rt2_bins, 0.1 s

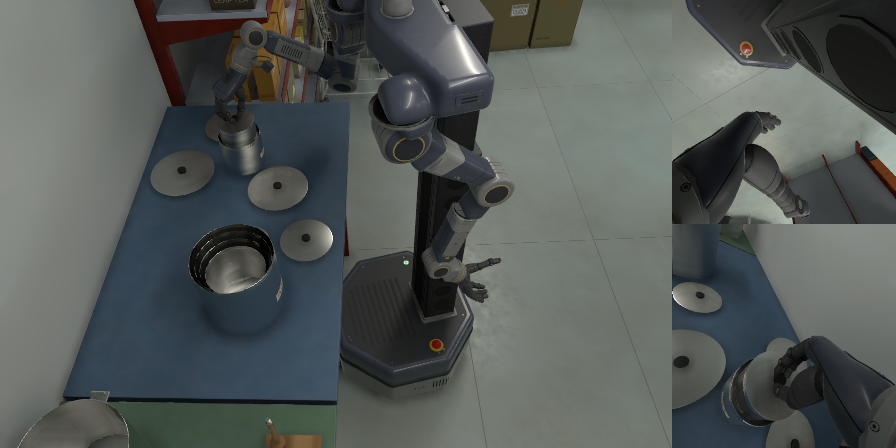R 426 -300 1004, 3 3 -100, 89 45 4, 12, tips 14 33 124, 24 59 125, 6 61 125, -10 43 56, -22 42 50. L -210 193 646, -98 -1 -19, -19 0 98, 96, tips 15 21 118, 21 -115 119, 4 -115 120, -13 -116 117, -28 -113 96. Base. Camera 342 1041 2051, -8 -63 -77, -98 21 -7

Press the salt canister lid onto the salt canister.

0 128 128 117 128 128 128 255 128 128 128 128 128 128 128 128 128 128 128 128 128 128 128 128 128 128 128 128 128 0 128 128 128 128 128 128 128 128 128 128 128 128 128 128 128 128 128 128
